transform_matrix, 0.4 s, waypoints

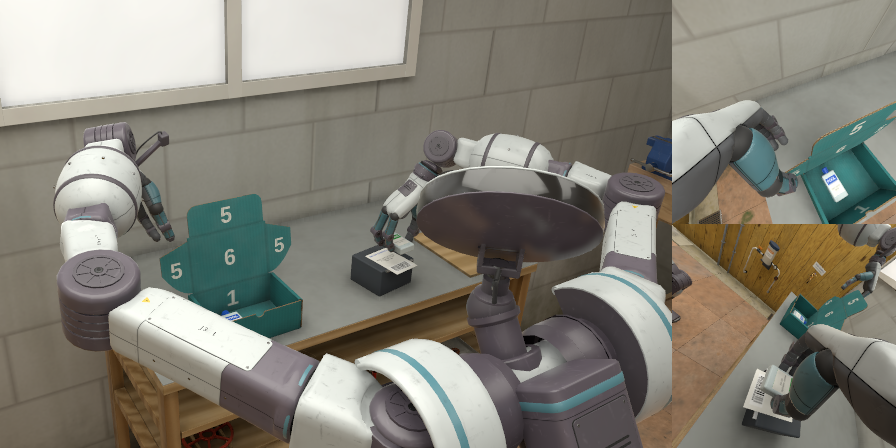R 776 -333 965, 13 -6 -99, 1 100 -6, 41, tips 21 24 153, 30 85 154, 5 87 154. L 925 214 1053, -37 -33 -87, -93 11 35, 55, tips 21 -21 153, 30 -95 155, 6 -96 155. Base. Camera -423 693 1784, 73 -51 -45, -55 -83 5
right matrix: -0.991 0.012 0.134 0.776 0.005 0.998 -0.058 -0.333 -0.134 -0.056 -0.989 0.965; gripper: 0.041; thumb: 0.021 0.024 0.153; index: 0.030 0.085 0.154; middle: 0.005 0.087 0.154
left matrix: 0.025 -0.930 -0.366 0.925 -0.936 0.107 -0.335 0.214 0.350 0.351 -0.868 1.053; gripper: 0.055; thumb: 0.021 -0.021 0.153; index: 0.030 -0.095 0.155; middle: 0.006 -0.096 0.155
base: 0.000 0.000 0.000

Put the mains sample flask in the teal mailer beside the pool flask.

right matrix: -0.990 -0.004 0.140 0.777 -0.013 0.998 -0.062 -0.178 -0.139 -0.064 -0.988 0.965; gripper: 0.027; thumb: 0.023 0.040 0.150; index: 0.030 0.073 0.152; middle: 0.006 0.082 0.152
left matrix: 0.025 -0.930 -0.366 0.925 -0.936 0.106 -0.335 0.214 0.351 0.351 -0.868 1.053; index: 0.030 -0.096 0.155
